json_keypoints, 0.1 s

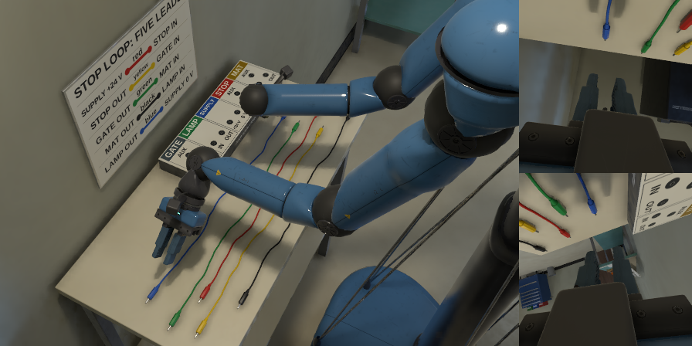R 542 -197 120, 8 -74 -67, 99 -4 16, 21. L 552 349 111, 7 74 -67, -100 9 0, 21. Base. Camera 99 776 1156, 28 -55 -79, -89 -46 1
{"right": {"points": [533.0, -108.1, 199.8, 522.4, -196.1, 116.4, 562.4, -197.8, 123.0]}, "left": {"points": [543.9, 260.0, 191.2, 531.8, 351.0, 111.3, 572.3, 347.4, 111.4]}, "base": [0.0, 0.0, 0.000]}

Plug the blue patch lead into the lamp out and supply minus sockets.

{"right": {"points": [541.9, -112.3, 188.7, 523.3, -201.4, 107.9, 563.9, -201.3, 108.7]}, "left": {"points": [556.8, 262.9, 188.3, 540.0, 352.9, 108.1, 580.7, 351.2, 107.9]}, "base": [0.0, -0.2, 0.000]}
